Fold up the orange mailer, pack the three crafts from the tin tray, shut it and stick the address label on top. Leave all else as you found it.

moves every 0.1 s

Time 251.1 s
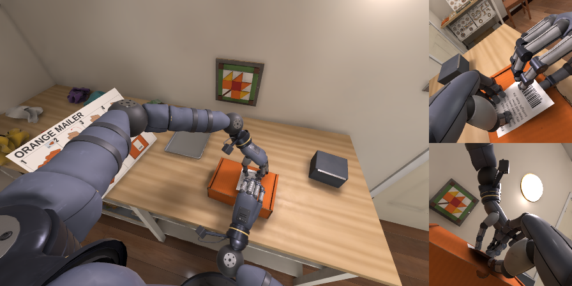C547 R525635324535546581518411543038t515519625i521572625m504572625r488572622l473574609e568632226 L534640343497599488408502539024t516473625i521431626m504436624r488433622l473430610e443569339

R481493460493499504500e495503476 L497516502500500502500m498488505
R487495467492500503500t500501500 Li500502500m498487505
R494499486495500501500 Lt497501499i500501500
Lm499487505
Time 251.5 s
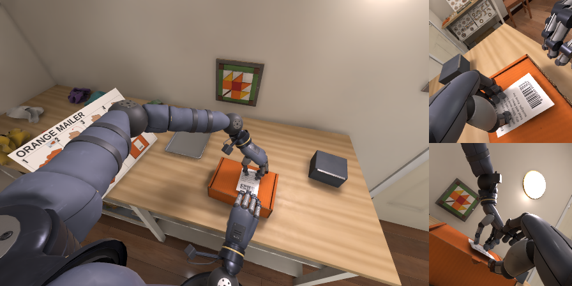C547 R520633313533554578521416550041t515519625i521574625m504574625r488575622l473577609e567633218 L534641344497599488408502539023t515473624i521433625m504435624r488433622l473430610e443569340

hold
Lt499501500m499486505
Lt501499500i500501500m500495503r500499500
Lt502494499i500504499m500499501
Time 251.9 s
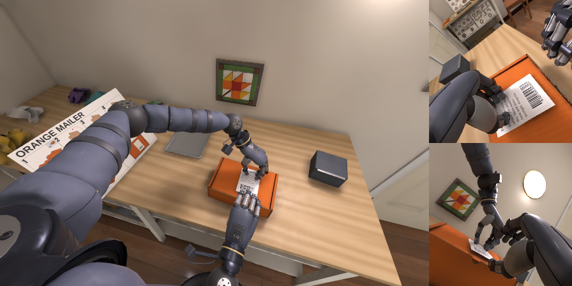C547 R520633313533554578521416550040t515519625i521574625m504574625r488575622l473577609e566633218 L534641344498599489408502539023t514473624i521434625m504435624r488433621l473430610e443569340

R502502505 Lt502489497i500506498m500501500r499500500
R502503506 Lt502487497i500506498m500502500
Lr500500501
Li500502500
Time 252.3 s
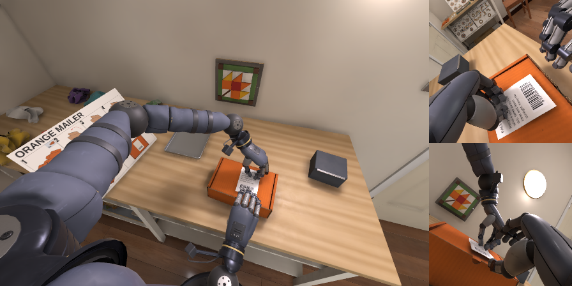C547 R520634314533554578521416550040t515519625i521574625m504574625r488575622l473577609e566633219 L534641344497599489408502539006t516461621i521441623m504438622r488436620l473430610e443569340

Lt499511503i500493502m500495503
Lt499512504m499494504r499497502
R502500501499500501500t500496500i500504500m500504500r500504500l500504500 L494511502m499493505r499496503e504499501
R511496492499500502500t500495500i500505500m500505500r500505500l500505500 L495500502t500509503m499493505
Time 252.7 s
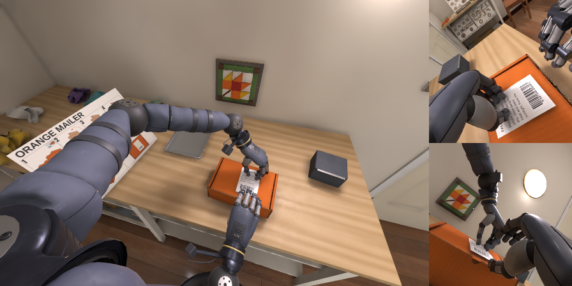C547 R520633314532554577521416550042t515519625i521575625m504575625r488576622l473577609e566633219 L534641344497599489408502539016t515467623i521434625m504436623r488434621l473430610e443568340

R521491482498500503500 L495489500t500509502m499493505
R527489477498500504500 L493488489t500503500
R529488477499500504500t500497500i500503500m500503500r500503500l500503500 L491491476t500500499m500500499r500501499
R531489480499500503500t500494500i500505500m500505500r500505500e532487482 L488497469m501503497e484491500
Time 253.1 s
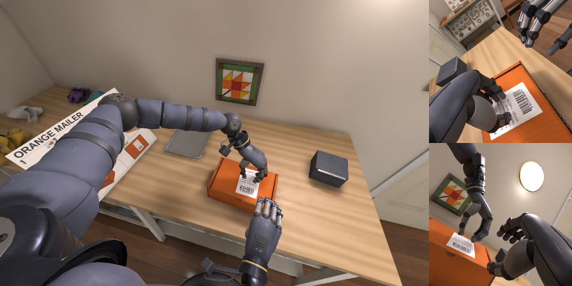C547 R532628303529558576526419552052t515514625i521580625m504581625r488581622l473583609e577629208 L530637336495599488408500539026t515474624i521434625m503431627r487432622l473430610e439565340

R534490485t500495500l500503500e536484485 L487500471t500499500m501503498r500501499e485491499
R538493492500499501500i500503500l500503500 L491508481
R540494496500499501500 L496515491m500501500
R540494499500499501500 L499515496
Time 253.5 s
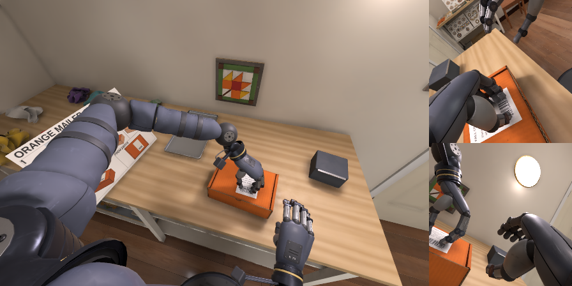C547 R549625299526559576527420553060t515510625i521584625m504584625r488584622l473586609e593621201 L527640329495599487408500539024t515473624i521434625m504434625r487433621l473430610e435564339

R539495500499499501500 L500511499
R535496501 L499511500
R530497502500499500500e526476496 L498511500
R518499503e516485499 L498512500m500497502r500499501
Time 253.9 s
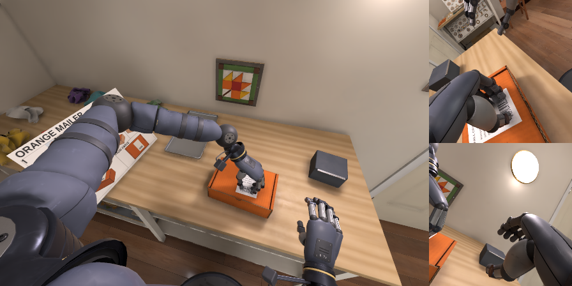C547 R563623300524560576526420554060t515509625i521584625m504584625r487584622l473586609e607610199 L527641330496599488408501539024t515473624i521434625m504436624r487434621l473430610e435565340

Re505496500 Lt500499500
Lm499496502
Lm499495503
Lr500498501
hold
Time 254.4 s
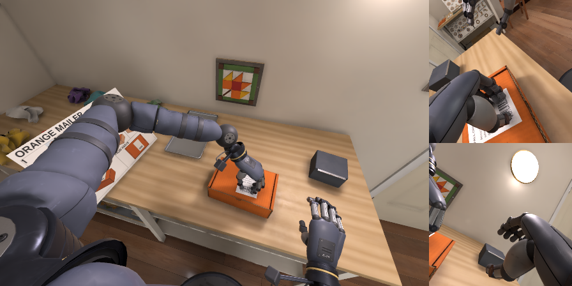C547 R563623300524560576526420554060t515509625i521584625m504584625r488584622l473586609e608608199 L527641330496599489408501539024t515474624i521434625m504436624r487434621l473430610e435565340

R501500501 Lt499498500m499494503
Lm499494504
R500501501 Lm499493504
Lr500497502
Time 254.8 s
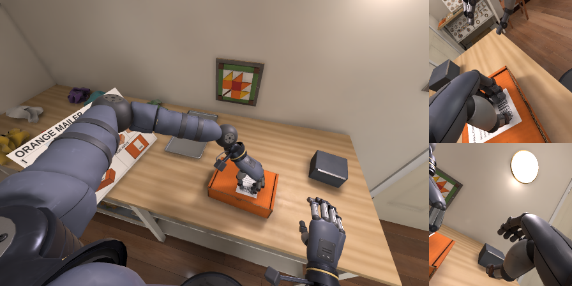C547 R563623299525560576526420554060t515509625i521584625m504584625r488584622l473586609e608608199 L527641330496599488408501539024t515473624i521434625m504436624r488434621l473430610e435565340

R501501502 Lt500498500m500492504
hold
L498504501m500491504
L498489500t499497499
L495477501499499501500t500508500i500492500m499483503r500489500l500493500e493483501
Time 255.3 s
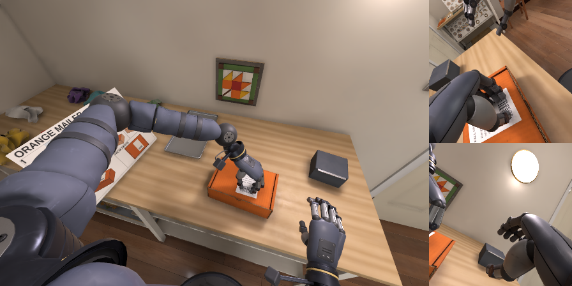C547 R563623299524560576526420554060t515509625i521584625m504584625r488584622l473586609e608608198 L526639329495599488408500539025t515471624i521434625m504429628r488431623l473430610e434564339

L490473504500495500500t500509500m500492499r500493499
L481476507501491500500m500499497
L471480511502487499500m500504498r500500499
L466482514502484498500m500504499
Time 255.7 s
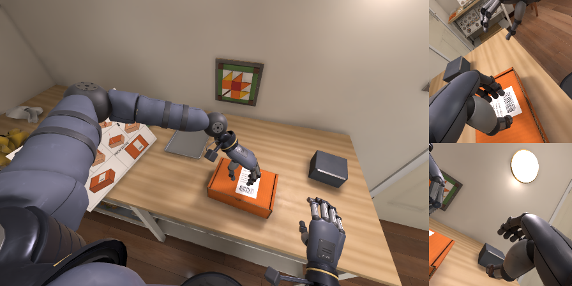C547 R563623299524560576526420554060t515509625i521584625m504584625r488584622l473586609e608608198 L519629332498599489404501526040t515480624i521426625m504424626r488425622l473424610e423556338

L465483514502483498500e456483484
L467482513502483499500e460481482
L471481510502484500500
L473481508502484500500
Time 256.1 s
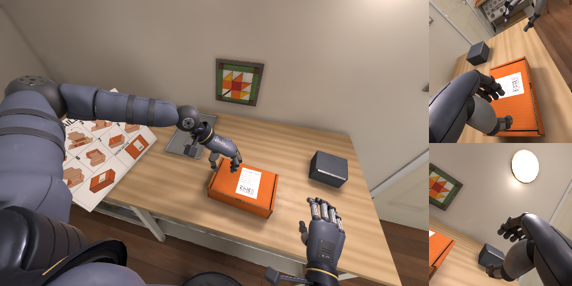C547 R563623299524560576526420554060t515509625i521584625m504584625r488584622l473586609e608608198 L504621338502600493400502501039t515480624i521426625m504426626r488425622l473424610e405549330

L473480506501483501500
L472479505501483501500
L472479504502483501500
L472480502502482501500
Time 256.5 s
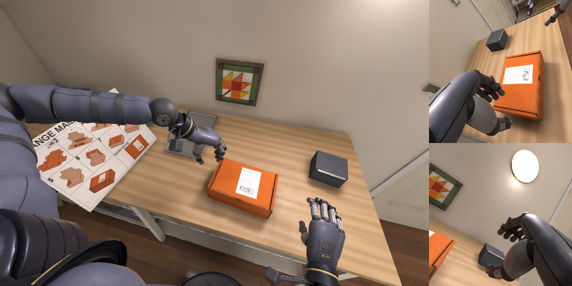C547 R563623299524560576526420554060t515509625i521584625m504584625r488584622l473586609e608608198 L492612341503600496403502475039t515480624i521426625m504426626r488425622l473424610e391546320

L472480502501482501500
L472480502501482501500
L472481503501482501500
L472482503501482501500
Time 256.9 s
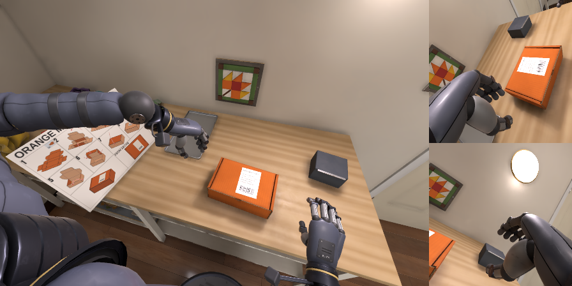C547 R563623299524560576526420554060t515509625i521584625m504584625r488584622l473586609e608608198 L480603342504600499414502449039t515480624i521426625m504426626r488425622l473424610e380547308

L472484503502482501500
L471485505502482501500
L471486506501482501500
L471488508501482501500
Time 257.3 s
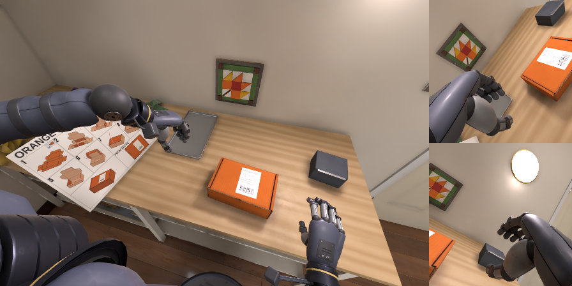C547 R563623299524560576526420554060t515509625i521584625m504584625r488584622l473586609e608608198 L467596344503600502431504427039t515480624i521426625m504426626r488425622l473424610e373550297

L471490510499483501500
L470490511498483500500
L469490511498483501500
L469490511498483501500e496507487
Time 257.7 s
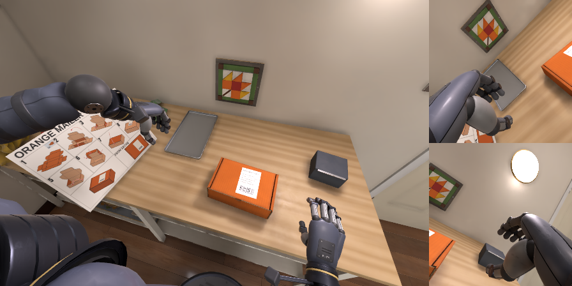C547 R563623299524560576526420554060t515509625i521584625m504584625r488584622l473586609e608608198 L453591349502600501453502412039t515480624i521426625m504426626r488425622l473424610e370553289

L469490511498483501500e496509489
L468491512498483501500
L467491513498484501500
L467492513499484501500
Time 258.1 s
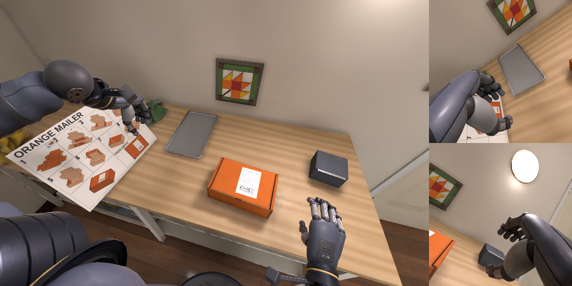C547 R563623299524560576526420554060t515509625i521584625m504584625r488584622l473586609e608608198 L441587353501600499474499403039t515480624i521426625m504426626r488425622l473424610e368555285

L468492512499483501500
L467493512498483501500
L467494513498483501500
L468495513499483500500
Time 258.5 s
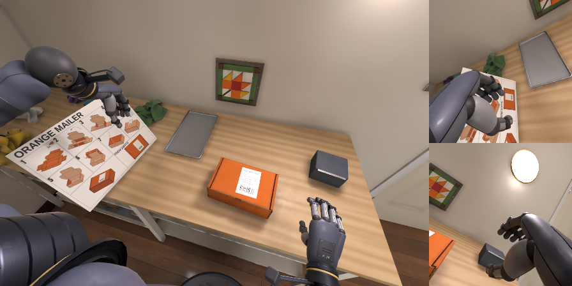C547 R563623299524560576526420554060t515509625i521584625m504584625r488584622l473586609e608608198 L424584360501600496503496400039t515480624i521426625m504426626r488425622l473424610e368556283

L469496512499483500500
L469497512498483501500
L469497512498483501500
L470499511498483501500
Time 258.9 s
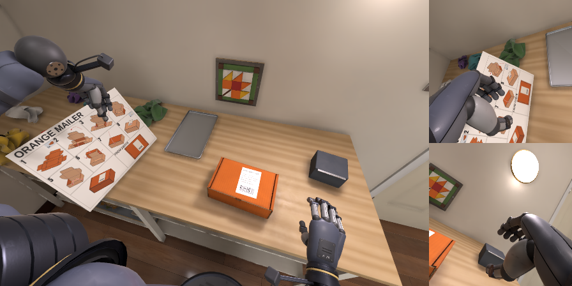C547 R563623299524560576526420554060t515509625i521584625m504584625r488584622l473586609e608608198 L411582365503600494529493405039t515480624i521426625m504426626r488425622l473424610e368555284

L471500510498483500500
L470501510499482499500
L470501511499481499500
L470502510498481499500
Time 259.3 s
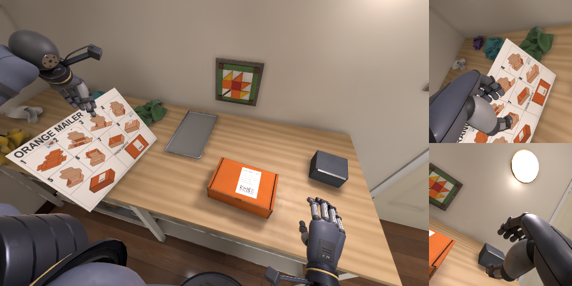C547 R563623299524560576526420554060t515509625i521584625m504584625r488584622l473586609e608608198 L398582370506600492554490416039t515480624i521426625m504426626r488425622l473424610e368554285

L470502510498482499500
L471502510498482498500
L472501510499482498500
L472501509499482499500
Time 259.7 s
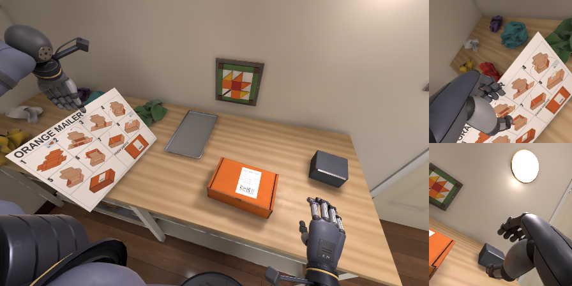C547 R563623299524560576526420554060t515509625i521584625m504584625r488584622l473586609e608608198 L385583374512599492575486435039t515480624i521426625m504426626r488425622l473424610e369552289

L473502509498483499500
L474502509498484499500
L476501508499484500500
L483501506499488500500
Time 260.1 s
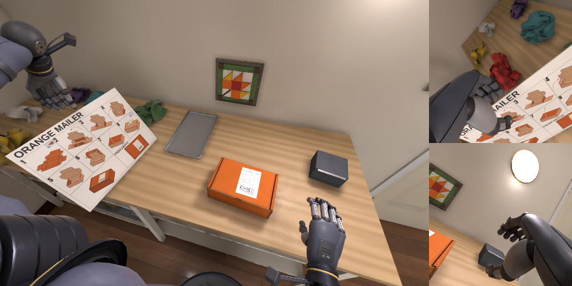C547 R563623299524560576526420554060t515509625i521584625m504584625r488584622l473586609e608608198 L375584378515599492587483454039t515480624i521426625m504426626r488425622l473424610e371550293

L492501502
hold
hold
hold
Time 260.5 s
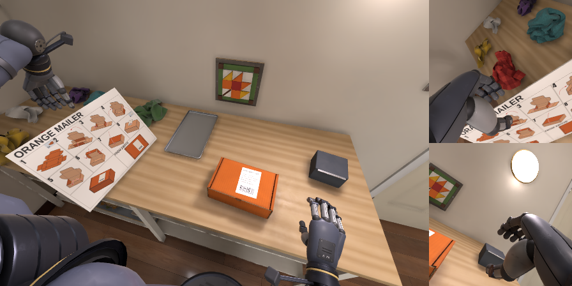C547 R563623299524560576526420554060t515509625i521584625m504584625r488584622l473586609e608608198 L371584379516598493590482460039t515480624i521426625m504426626r488425622l473424610e372550294

L500512500t500495500i500505500m500505500r500505500l500503500
L500525500
L500531500t500499500i501500500m500501500l500504500
L500531500t501492498i500504499m500503499
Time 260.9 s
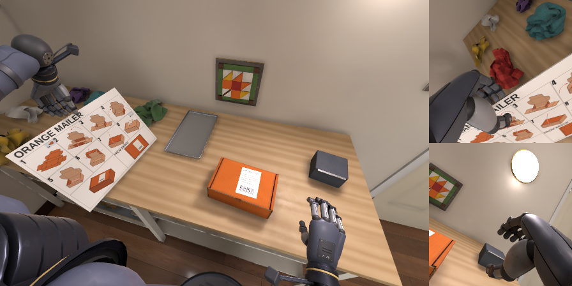C547 R563623299524560576526420554060t515509625i521584625m504584625r488584622l473586609e608608198 L371593379516598493590483460031t515476624i521430625m504430625r488429622l473427610e371551293

L500527500t500501500i500499500m501500500
L503528499t501493499i500504500m500500504r500505500l500505500
L504525499t501483495i500510498m500500506
Lt503468487i499518495m500500507
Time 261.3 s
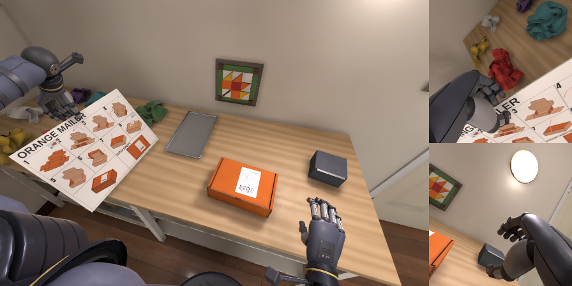C547 R563623300524560576526420554060t515509625i521584625m504584625r488584622l473586609e607608199 L370597381514599494590485460015t516468623i521434625m504443614r488433622l473431610e371551294

L503519499t504466484i499519493m500499508r500503500l500503500
Li499514495m500497510r500504500l500504500
Lt503476488i500509497m500498510
Lt503476487i500510496m500500509r500503500l500503500
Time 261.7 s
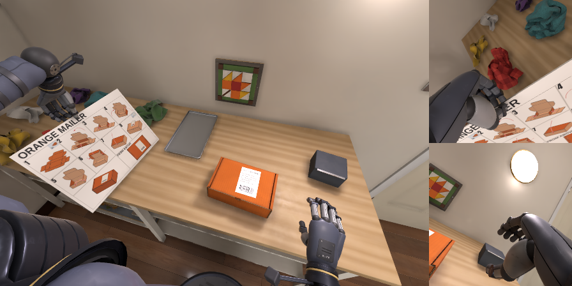C547 R563623300524560576526420554060t515509625i521584625m504584625r488584622l473586609e607608199 L370597380515599494590484460000t516457620i520445622m505444613r488438622l473436610e371551294

Lt503475486i500511495m500501509r500503500l500503500
Lt504474486i499512495m500502509r500503500l500503500
hold
hold
hold
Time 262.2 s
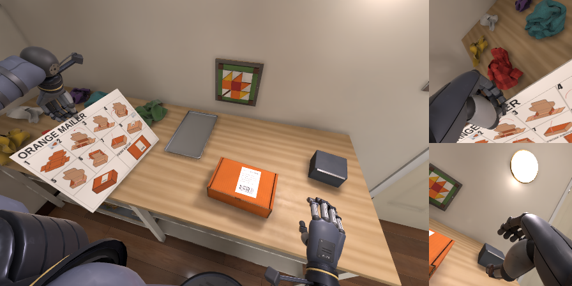C547 R563623300524560576526420554060t515509625i521584625m504584625r488584622l473586609e607608199 L370597380515599494590484460000t516457620i519445622m505444613r488441622l473439610e371551294

L506516499t504473485i501513494m500503508r500501500l500501500
L510513497
L512510496
L512507496
